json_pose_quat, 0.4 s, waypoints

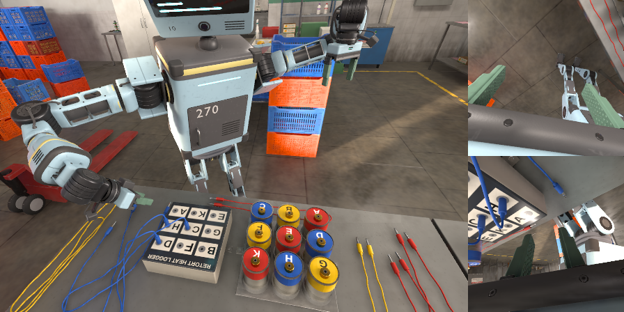R 287 -369 171, -29 57 -77, -90 -44 1, 35. L 328 376 439, 1 0 -100, 0 -100 0, 110. Base. Camera 904 -326 710, -74 35 -58, 45 89 -4
{"right": {"position": [0.287, -0.369, 0.171], "rotation": [0.176, -0.799, 0.498, 0.289], "gripper": 0.035}, "left": {"position": [0.328, 0.376, 0.439], "rotation": [0.002, 1.000, 0.000, 0.003], "gripper": 0.110}, "base": [0.000, 0.000, 0.000]}

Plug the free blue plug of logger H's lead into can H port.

{"right": {"position": [0.234, -0.350, 0.108], "rotation": [0.266, -0.724, 0.505, 0.388]}}
